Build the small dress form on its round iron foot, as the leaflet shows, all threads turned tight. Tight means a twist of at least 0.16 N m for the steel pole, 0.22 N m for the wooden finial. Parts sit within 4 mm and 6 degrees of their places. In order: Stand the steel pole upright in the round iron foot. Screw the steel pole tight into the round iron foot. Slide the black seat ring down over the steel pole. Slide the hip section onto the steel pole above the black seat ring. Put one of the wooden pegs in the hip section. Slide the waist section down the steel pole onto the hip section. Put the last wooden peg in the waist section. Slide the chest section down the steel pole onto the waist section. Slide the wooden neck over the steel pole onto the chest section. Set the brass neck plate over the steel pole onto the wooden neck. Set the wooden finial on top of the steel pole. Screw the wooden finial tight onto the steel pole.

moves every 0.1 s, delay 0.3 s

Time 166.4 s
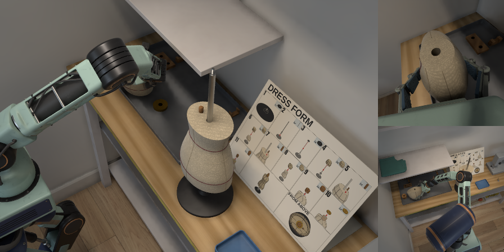C549 R454776546472568568592499539112e458670436

R492481483499520501500
R494481481499520500500e501501469
R498480479499520500500e496497474
R502478478499520500500e489488481
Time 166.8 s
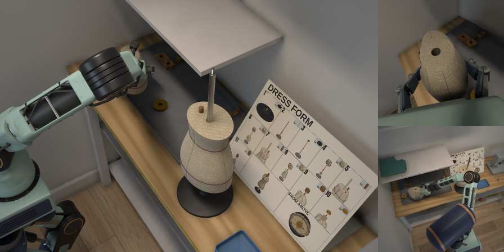C549 R450768541492567573599499511112e457666421

R507477477499521501500e481478487
R511476476498521501500e475471491
R514475474498520501500e467467492
R515475473498520501500e463466493
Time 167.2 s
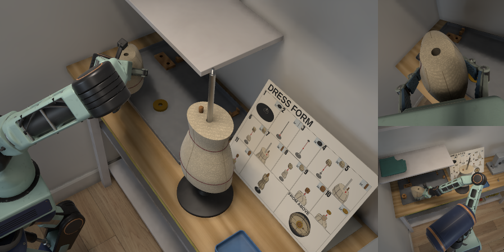C549 R449760531515569571598499480112e455664410

R515474470497521501500e458466493
R514474470497521501500e456469493
R512473468498521501500e456474491
R509474468498521502500e463482488
